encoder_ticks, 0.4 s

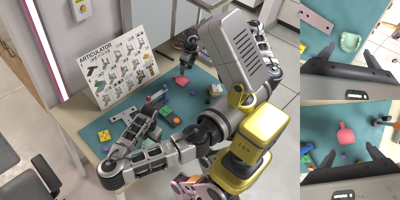R joints 95 47 -100 99 -88 83 42, 462 -214 115, 0 0 -100, 17 -99 0, 94. L joints 81 72 -94 142 78 -85 -9, 275 239 82, 0 0 -100, -98 -19 0, 90. Torso joints 387. Base. Camera -203 657 1138, 48 -43 -77, -67 -74 -1
3129,2579,912,3170,1052,2997,2524,94,2966,2872,983,3659,2937,1085,1941,90,387,0,0,2048

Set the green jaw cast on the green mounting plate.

3129,2579,912,3170,1051,2997,2524,94,2930,2850,908,3628,2847,1148,1956,90,387,0,0,2048
